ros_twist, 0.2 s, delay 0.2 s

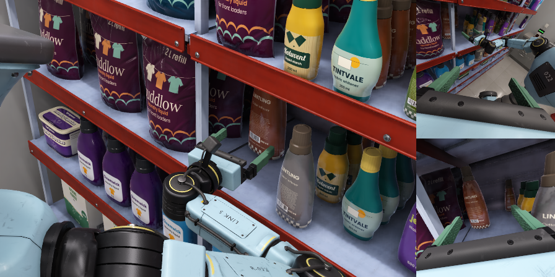R 505 -399 133, 81 -59 6, -59 -81 2, 110. L 445 88 289, -19 -87 -46, -98 16 11, 110. Camera -460 -353 751, 85 3 -53, 3 -100 0

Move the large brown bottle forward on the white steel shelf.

right_twist: {linear: {x: 0.126, y: -0.058, z: -0.009}, angular: {x: 0.01, y: 0.02, z: 0.17}}
right_gripper: {position: 0.110}
left_twist: {linear: {x: 0.000, y: 0.000, z: 0.000}, angular: {x: 0.00, y: 0.00, z: 0.00}}
left_gripper: {position: 0.110}
